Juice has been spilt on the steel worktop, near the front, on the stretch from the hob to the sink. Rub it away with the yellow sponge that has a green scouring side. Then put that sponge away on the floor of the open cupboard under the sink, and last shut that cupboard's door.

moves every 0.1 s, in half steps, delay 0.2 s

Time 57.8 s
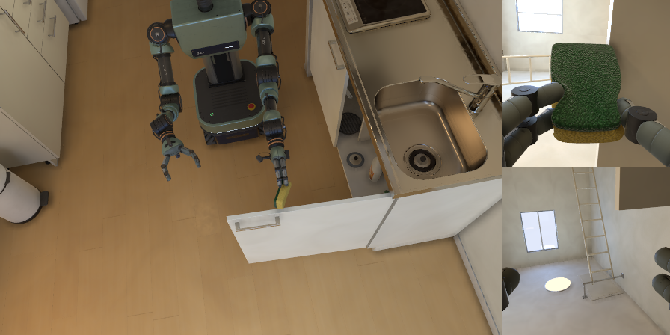C563 R399830414545501411589501545105t500438646i512561646m488561647e363878528 L494829394512507401499600507038t500529646i512474647m488472647e481842529

Lt500490498i500506499m500508499
L501492504t500486497i500509498m500511498
L501484504497500500500t500485495i500510497m500512497
L501478504i500510497m500512497
L501478502497500500500t500490497i500507498m500510498
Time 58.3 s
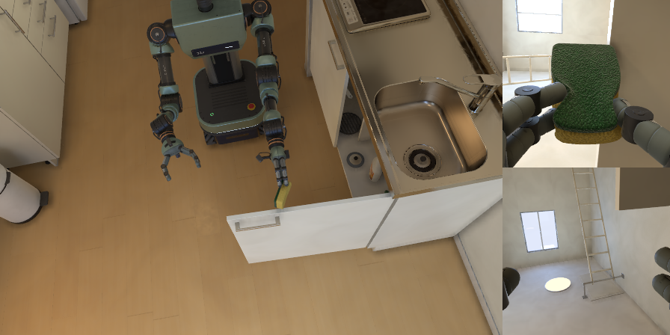C563 R399830414545501411589501545105t500438646i512561646m488561647e363878528 L494828394512507401499600507031t500525645i512478646m488475647e481842529

L500482497496500501500t500493498i500505499m500507498
L502490493494500499500t500495499i500503500m500506499
L501496492t500496499i500502500m500505499
L501498492497500500500t500496499m500504499
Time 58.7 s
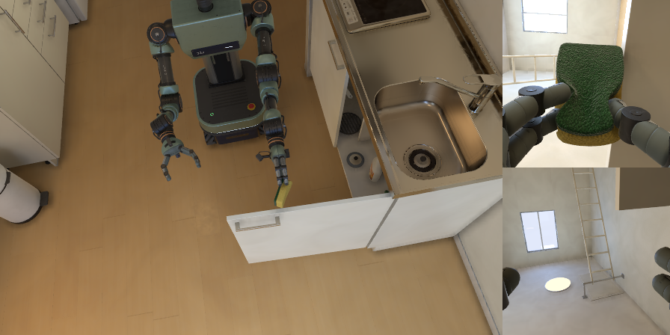C563 R399830414545501411589501545105t500438646i512561646m488561647e363878528 L494824393512504401499600504027t500523645i512480646m488477646e481839529

L501502494t500497499i500502499
L502504499i500501499m500504499
L500506503
L499506506t500492498i500505499m500507498
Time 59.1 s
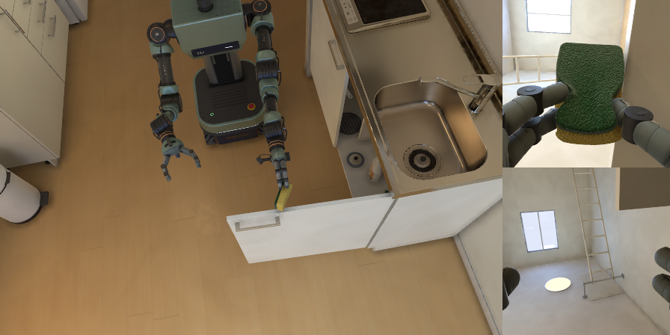C563 R399830414545501411589501545105t500438646i512561646m488561647e363878528 L495825390512502401500600502032t500526645i512478646m488475647e481831528

L499506506t500489497i500507498m500509497
L501504507503500500500t500487497i500509498m500511497
L501502507t500488497m500510498
L501502507503500500500t500491497i500506498m500508498
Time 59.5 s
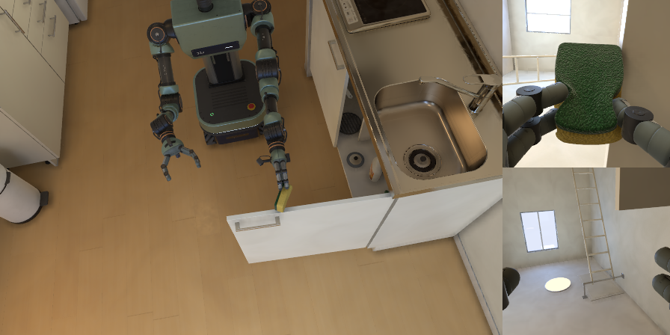C563 R399830414545501411589501545105t500438646i512561646m488561647e363878528 L495827390512502401499600502030t500525645i512478646m488476646e481829528

L499502506504500499500t500494498i500504499m500506499
L499504506506500501500t500496499i500502500m500505499
L499504508t500497499i500501500m500504499
L499504508503500500500t500497499i500501500m500504499
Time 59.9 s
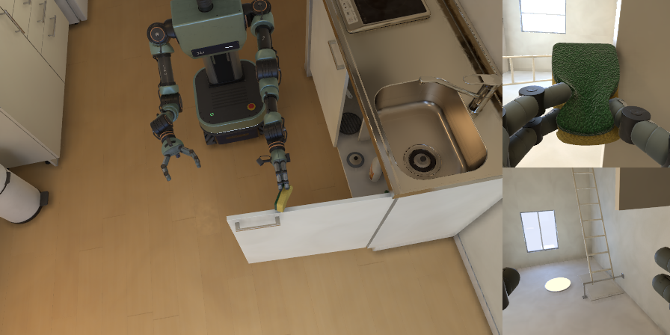C563 R399830414545501411589501545105t500438646i512561646m488561647e363878528 L495828390512505401500600505028t500523645i512480646m488476647e481829528

L499506506503500500500t500497499m500504499
L499500506503500500500t500495499
L501502507506500501500t500493499i500504499m500507499
L501504507t500490498i500506499m500508499
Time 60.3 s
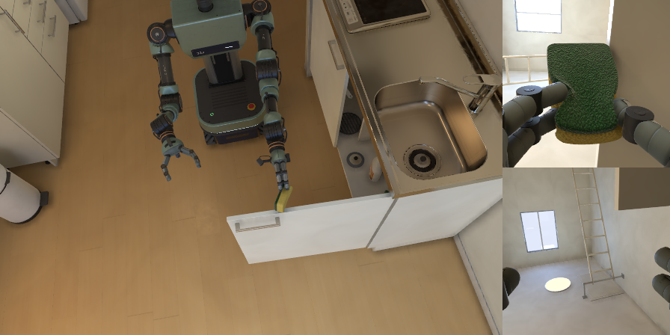C563 R399830414545501411589501545105t500438646i512561646m488561647e363878528 L495829390512508401499600507033t500527646i512478647m488475647e481830528

L501502507503500500500m500508498
L501504507503500500500t500492498i500505499
L499502506504500499500t500494498i500503499m500506499
L499502506t500496498m500505499
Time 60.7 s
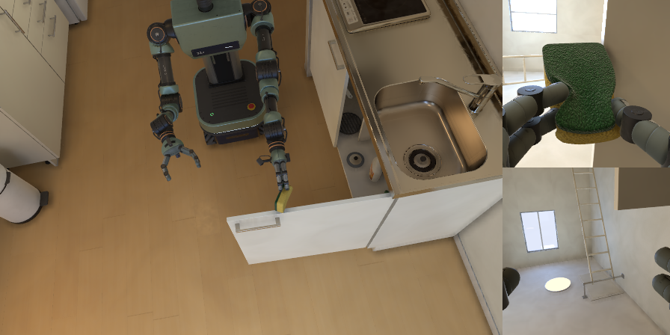C563 R399830414545501411589501545105t500438646i512561646m488561647e363878528 L495830391512510401499599510031t500525646i512478647m488475647e481831528

Lt500496499i500502500m500504500
L501500507501500502500t500496499m500504499
L499500508i500502499
Li500502499
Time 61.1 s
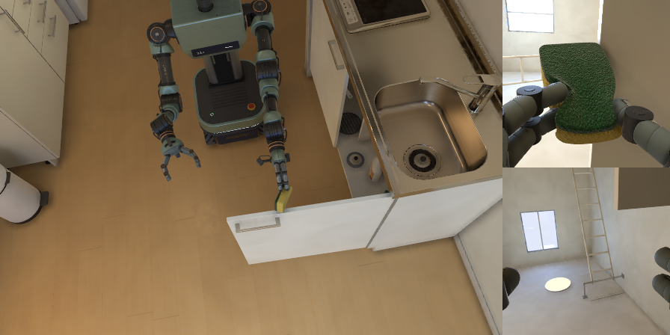C563 R399830414545501411589501545105t500438646i512561646m488561647e363878528 L495830391512512401499599512033t500526646i512477647m488475647e481831528

L499498506t500496499
L501496507t500494498i500504499m500506499
Lt500493498i500505499m500507499
L501500507t500491498i500506499m500508499
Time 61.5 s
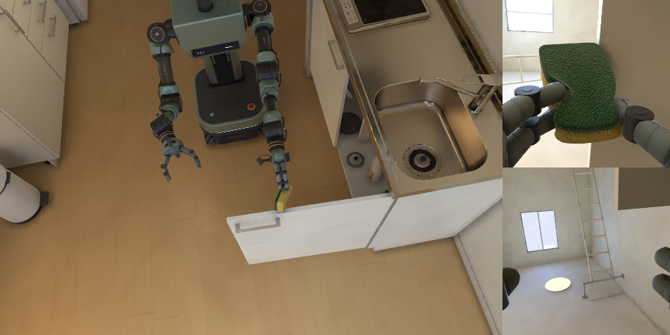C563 R399830414545501411589501545105t500438646i512561646m488561647e363878528 L494831391512512401498599512035t500527646i512476647m488474647e481834528

hold
L499498506m500508498
L499496506t500494498i500504499m500506498
L499498508t500495498i500503499
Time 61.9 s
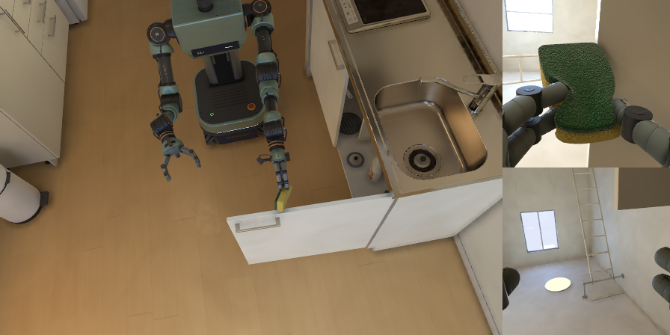C563 R399830414545501411589501545105t500438646i512561646m488561647e363878528 L495831392512512401498599512032t500525646i512478647m488475647e481836528

Lt500496499m500504499
Li500502500
L499496506m500505499
Lt500493498i500504499m500506499
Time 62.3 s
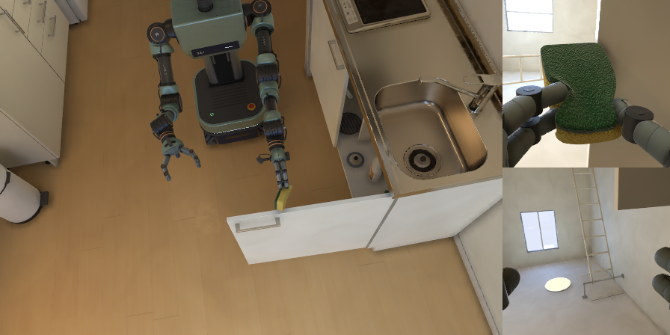C563 R399830414545501411589501545105t500438646i512561646m488561647e363878528 L494831392512512401498599512033t500526646i512478647m488475647e481838528

L501498507i500504499
L501498507
Lt500494498
L499498506
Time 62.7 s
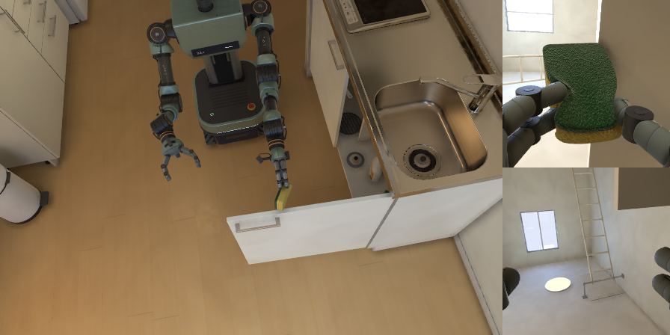C563 R399830414545501411589501545105t500438646i512561646m488561647e363878528 L494831393512512401498599512033t500526646i512477647m488474647e481839529

hold
L499500506t500493498i500504499
L499498506t500492498i500505499m500507499
L499496506t500491498
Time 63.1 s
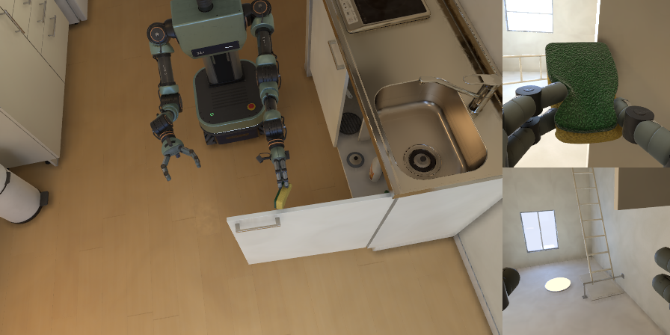C563 R399830414545501411589501545105t500438646i512561646m488561647e363878528 L494831394512512401498599512034t500527646i512477647m488474647e481840529

Lm500508498
Lt500492498
Lt500494498i500504499m500506498
Lt500495499i500503499m500505499
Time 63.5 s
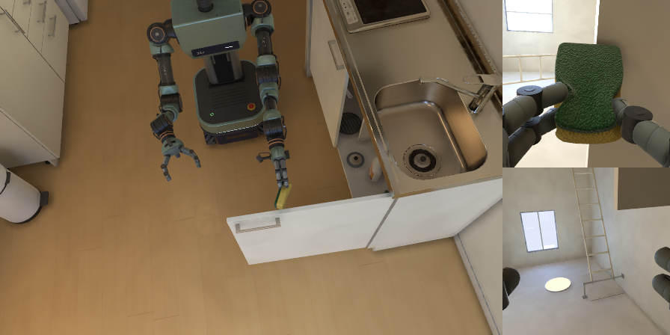C563 R399830414545501411589501545105t500438646i512561646m488561647e363878528 L494831394512512401498599512032t500525646i512478647m488475647e481841529

Lt500496499i500502499
hold
Lm500505499
hold
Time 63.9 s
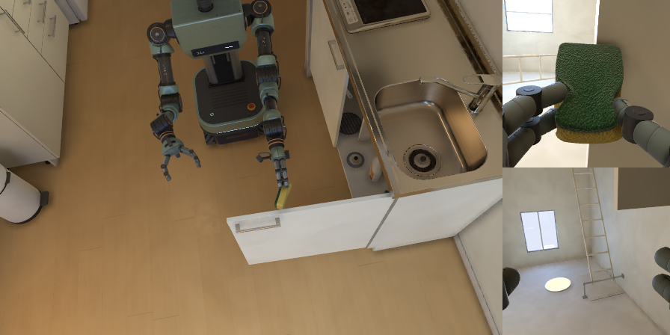C563 R399830414545501411589501545105t500438646i512561646m488561647e363878528 L494831394512512401498599512033t500526646i512477647m488475647e481841529

L499498506t500492498i500505499m500507498
L498498514
L496498524t500491498
L494498538t500492498i500505499
L497502548
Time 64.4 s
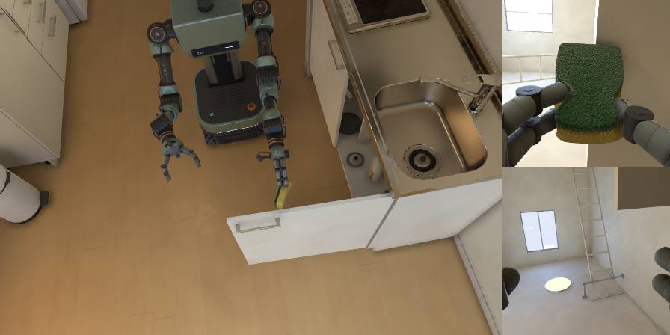C563 R399830414545501411589501545105t500438646i512561646m488561647e363878528 L494831395512512402498599512033t500526646i512478647m488475647e481843530

L510518555500494510500t500494498i500504499m500506499
L523536558501490517500i500503499m500505499
L534550554500486523500t500495499
L541554547500484526500
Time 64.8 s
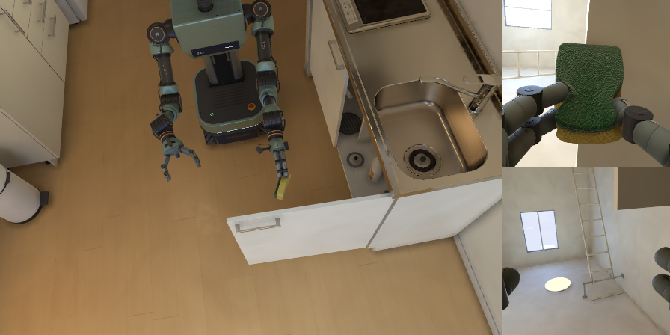C563 R399830414545501411589501545105t500438646i512561646m488561647e363878528 L495834406514513402493599512032t500526646i512478647m488475647e479857534

L543558542499482528500t500494499m500506499
L543560542498480530500t500493498
L545558541496478528500
L545558541496478528500
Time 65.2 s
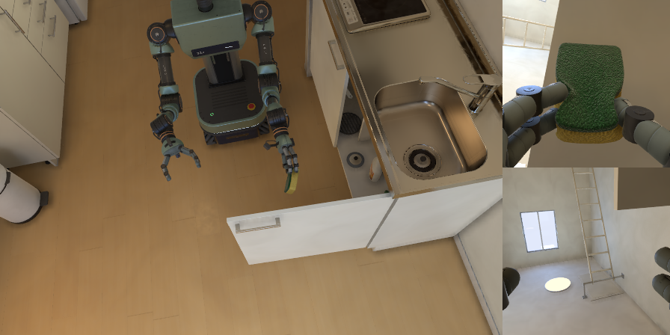C563 R399830414545501411589501545105t500438646i512561646m488561647e363878528 L504847416523517404472596510033t500527646i512478647m488475647e480871542

L545560541495478529500
L546562543493478531500
L546560546492478529500
L544558547490476530500
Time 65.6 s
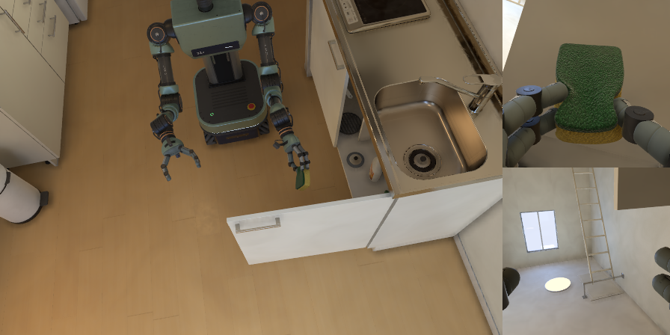C563 R399830414545501411589501545105t500438646i512561646m488561647e363878528 L514860425534520408451587501033t500526646i512478647m488474647e482880549

L542560548490476530500
L540558545489478529500
L540560548488478530500
L540562548488478530500
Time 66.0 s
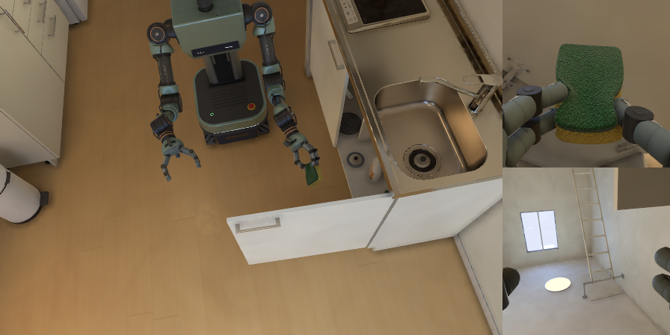C563 R399830414545501411589501545105t500438646i512561646m488561647e363878528 L523874435544523413434574486033t500526646i512478647m488474647e485887558

L537564547488478530500
L536562543488478530500
L535562541488480530500
L535566541490480530500
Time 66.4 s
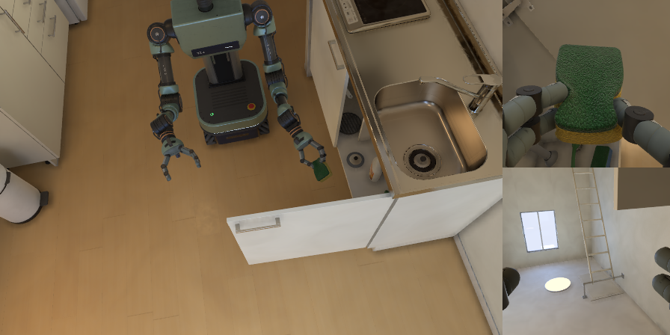C563 R399830414545501411589501545105t500438646i512561646m488561647e363878528 L533889446553527420422553466033t500526646i512478647m488474647e488894569

L535568541490478530500
L535570539489478531500
L533572535490478530500
L533572535492478529500
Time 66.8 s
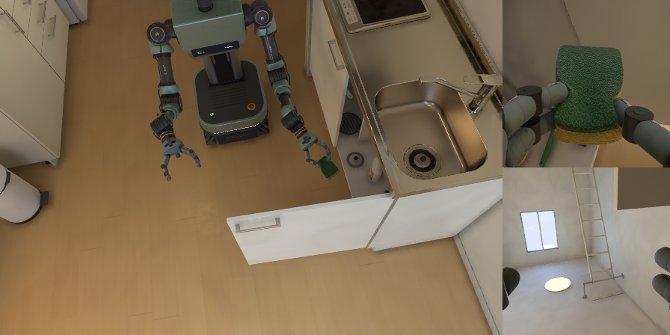C563 R399830414545501411589501545105t500438646i512561646m488561647e363878528 L540903454558533425419534452033t500526646i512478647m488474647e491896574

L534570537492478529500
L533566540492478529500
L528556536493480523500
L523544530493484518500
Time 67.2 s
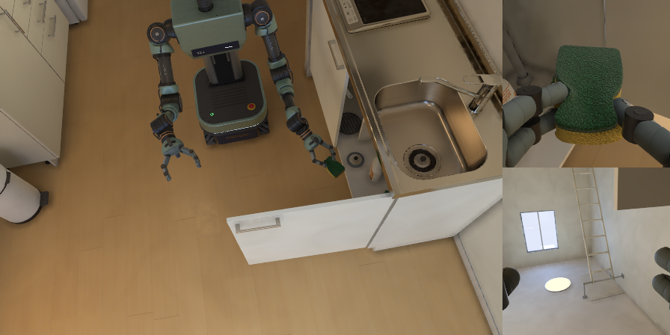C563 R399830414545501411589501545105t500438646i512561646m488561647e363878528 L548921463562542434424510436033t500526646i512478647m488474647e495898579

L517530522497488512500
L511520517499492508500
L505508509498496504500
hold
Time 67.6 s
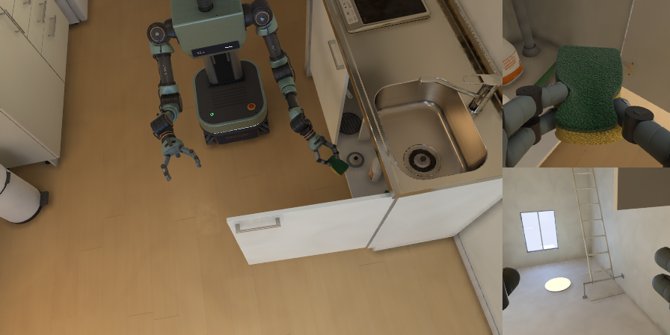C563 R399830414545501411589501545105t500438646i512561646m488561647e363878528 L552928468563547438430501429033t500526646i512478647m488474647e497898581

hold
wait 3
L498496497
hold
hold
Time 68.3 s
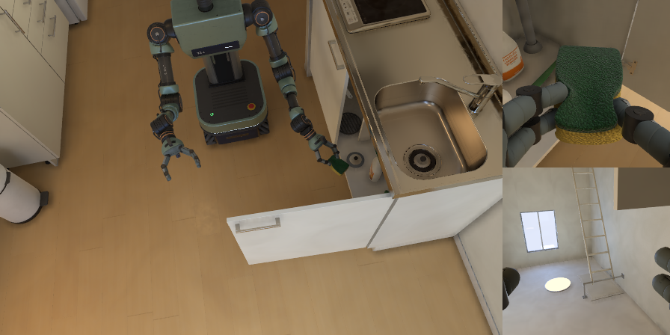C563 R399830414545501411589501545105t500438646i512561646m488561647e363878528 L552929468563547438430500428033t500526646i512478647m488474647e497898581

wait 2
R500504503 L501504502
R500512503e501514502 L501512502e500512497
R498522501e502526499 L500522500e500526497
R498532501e500534497 L498532501e500536497
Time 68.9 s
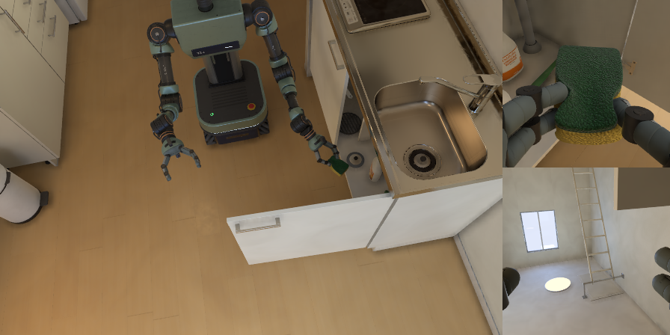C563 R399831414545501411589501545105t500438646i512561646m488561647e363878528 L552930468563547438430500428033t500526646i512478647m488474647e497898581

R498540501e500540500 L498538501e499540498
R498546501e501544502 L498546501e499540498
R498548501e501546504 L500550500e499540496
R500544503e501542502 L500544500e500540497
